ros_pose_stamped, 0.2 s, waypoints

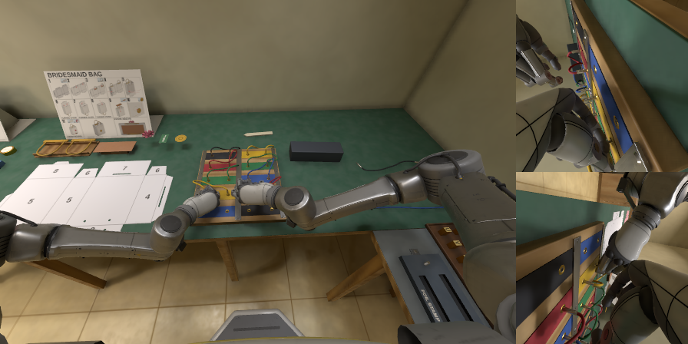R 552 16 82, 87 13 -48, -15 99 0, 20, tips 16 25 122, 17 76 124, 6 47 80, -11 44 71. L 557 173 35, 83 29 -48, -33 94 0, 0, tips 19 -46 123, 19 -60 123, 7 -48 68, -11 -47 60. Base. Head -2 49. Camera 132 -3 629, 66 -3 -75, -4 -100 0
right_pose: {position: {x: 0.5515, y: 0.0155, z: 0.0822}, orientation: {x: -0.065, y: 0.859, z: 0.037, w: 0.507}}
right_gripper: {position: 0.0197}
right_thumb: {thumb_x: 0.0155, thumb_y: 0.0252, thumb_z: 0.1221}
right_index: {index_x: 0.0172, index_y: 0.0757, index_z: 0.1237}
right_middle: {middle_x: 0.0062, middle_y: 0.0465, middle_z: 0.0797}
right_ring: {ring_x: -0.0107, ring_y: 0.0437, ring_z: 0.0711}
left_pose: {position: {x: 0.5566, y: 0.1734, z: 0.0351}, orientation: {x: -0.144, y: 0.847, z: 0.087, w: 0.504}}
left_gripper: {position: 0.0000}
left_thumb: {thumb_x: 0.0188, thumb_y: -0.0457, thumb_z: 0.1226}
left_index: {index_x: 0.0191, index_y: -0.0603, index_z: 0.1232}
left_middle: {middle_x: 0.0072, middle_y: -0.0483, middle_z: 0.0680}
left_ring: {ring_x: -0.0108, ring_y: -0.0471, ring_z: 0.0599}
base: {forward: 0.0000, left: 0.0000, turn_left: 0.000}
head: {pan: -0.040, tilt: 0.848}

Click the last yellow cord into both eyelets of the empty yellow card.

right_pose: {position: {x: 0.5521, y: 0.0155, z: 0.0821}, orientation: {x: -0.065, y: 0.859, z: 0.037, w: 0.507}}
right_thumb: {thumb_x: 0.0159, thumb_y: 0.0250, thumb_z: 0.1222}
right_index: {index_x: 0.0174, index_y: 0.0752, index_z: 0.1236}
right_middle: {middle_x: 0.0062, middle_y: 0.0466, middle_z: 0.0799}
right_ring: {ring_x: -0.0106, ring_y: 0.0437, ring_z: 0.0712}
left_pose: {position: {x: 0.5554, y: 0.1736, z: 0.0285}, orientation: {x: -0.143, y: 0.850, z: 0.088, w: 0.500}}
left_thumb: {thumb_x: 0.0269, thumb_y: -0.0749, thumb_z: 0.1044}
left_index: {index_x: 0.0253, index_y: -0.0334, index_z: 0.1043}
left_middle: {middle_x: 0.0072, middle_y: -0.0487, middle_z: 0.0686}
left_ring: {ring_x: -0.0108, ring_y: -0.0466, ring_z: 0.0604}
base: {forward: -0.0001, left: 0.0000, turn_left: 0.000}
